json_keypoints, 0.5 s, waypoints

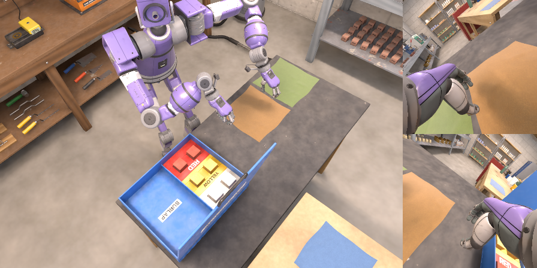R 467 95 134, 0 0 -100, 96 28 0, 48, tips 15 15 124, 24 78 125, 7 79 125, -10 41 66. L 419 411 62, 0 0 -100, -97 -24 0, 48, tips 15 -15 125, 23 -78 125, 7 -78 125, -10 -40 66. Base. Camera 1169 -398 1300, -49 25 -83, 53 85 -6
{"right": {"points": [467.3, 95.7, 253.7, 434.3, 85.8, 133.8, 499.7, 104.5, 133.5], "thumb": [15.2, 15.3, 124.2], "index": [23.6, 78.1, 125.4], "middle": [6.5, 78.5, 125.2], "ring": [-10.0, 40.6, 66.4]}, "left": {"points": [419.5, 410.8, 181.6, 386.4, 402.9, 61.5, 452.6, 419.5, 61.6], "thumb": [14.6, -15.0, 124.9], "index": [23.5, -78.4, 125.3], "middle": [6.5, -78.1, 125.4], "ring": [-10.2, -40.1, 65.7]}, "base": [0.0, 0.0, 0.000]}

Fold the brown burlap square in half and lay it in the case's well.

{"right": {"points": [473.6, 193.1, 222.2, 440.5, 184.0, 102.3, 506.5, 201.2, 102.2], "thumb": [15.3, 14.8, 124.2], "index": [23.6, 78.0, 125.4], "middle": [6.8, 78.1, 125.2]}, "left": {"points": [419.4, 411.0, 182.0, 386.4, 403.0, 62.0, 452.7, 419.6, 62.0], "thumb": [14.7, -14.8, 124.9], "index": [23.4, -78.7, 125.4], "middle": [6.5, -78.1, 125.7], "ring": [-10.2, -40.1, 65.8]}, "base": [0.1, 0.0, 0.000]}
